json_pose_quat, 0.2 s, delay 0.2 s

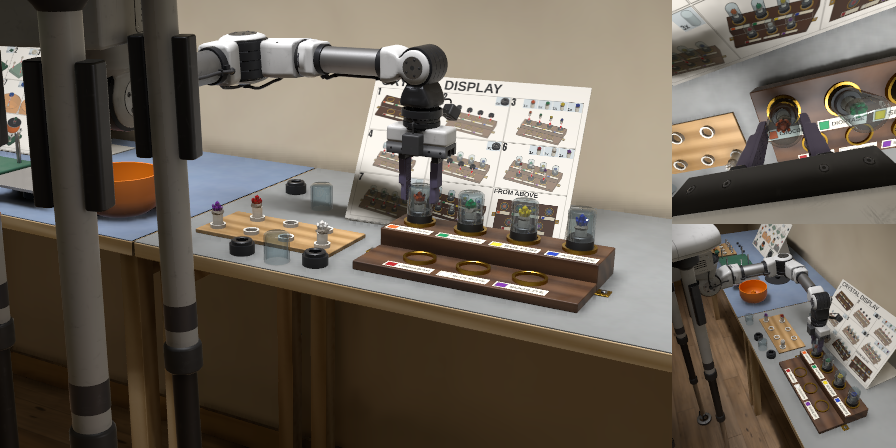R 493 -450 899, 1 -1 -100, -26 -97 0, 43. Base. Camera -1150 -721 1355, 93 24 -29, 25 -97 0
{"arm": {"position": [0.493, -0.450, 0.899], "rotation": [0.002, 0.991, -0.131, 0.003], "gripper": 0.043}, "base": [0.000, 0.000, 0.000]}

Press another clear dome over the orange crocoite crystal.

{"arm": {"position": [0.493, -0.451, 0.897], "gripper": 0.064}}
